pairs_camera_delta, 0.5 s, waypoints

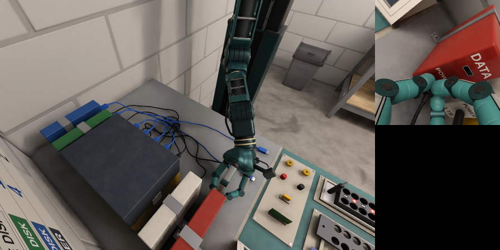R 86 197 483, -56 82 -13, -82 -57 -5, 1, tips 0 -12 151, 0 0 145, -12 7 151. Base. Camera 542, 3 -64 -77

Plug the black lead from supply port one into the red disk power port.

position x=-5 y=+5 z=-6 rotation rx=+2.0 ry=-3.5 rz=+2.8 grip=+5 thumb thumb_x=+0 thumb_y=+20 thumb_z=-12 index index_x=-10 index_y=-6 index_z=-8 middle middle_x=+24 middle_y=-14 middle_z=-17 | base forward=+0 left=+0 turn_left=+0.0
